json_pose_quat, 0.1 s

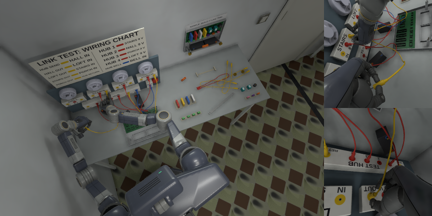R 767 -45 214, 93 -36 -6, 14 48 -87, 13, tips 15 26 124, 15 67 125, 7 42 72, -10 41 64, -22 40 58. L 646 178 218, -8 15 -99, -42 89 17, 1, tips 18 -34 106, 19 -55 108, 7 -45 63, -10 -43 56, -22 -42 51. Base. Camera 66 -52 1474, 31 -18 -93, -57 -82 -3
{"right": {"position": [0.767, -0.045, 0.214], "rotation": [0.521, -0.241, 0.685, -0.448], "gripper": 0.013, "thumb": [0.015, 0.026, 0.124], "index": [0.015, 0.067, 0.125], "middle": [0.007, 0.042, 0.072], "ring": [-0.010, 0.041, 0.064], "little": [-0.022, 0.040, 0.058]}, "left": {"position": [0.646, 0.178, 0.218], "rotation": [0.021, 0.217, -0.972, -0.084], "gripper": 0.001, "thumb": [0.018, -0.034, 0.106], "index": [0.019, -0.055, 0.108], "middle": [0.007, -0.045, 0.063], "ring": [-0.010, -0.043, 0.056], "little": [-0.022, -0.042, 0.051]}, "base": [0.000, 0.000, 0.000]}

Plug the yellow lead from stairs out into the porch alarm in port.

{"right": {"gripper": 0.015, "thumb": [0.015, 0.025, 0.124], "index": [0.015, 0.068, 0.125], "ring": [-0.010, 0.041, 0.065], "little": [-0.021, 0.040, 0.059]}, "left": {"gripper": 0.000, "thumb": [0.018, -0.046, 0.100], "index": [0.022, -0.041, 0.098], "middle": [0.007, -0.044, 0.063]}}
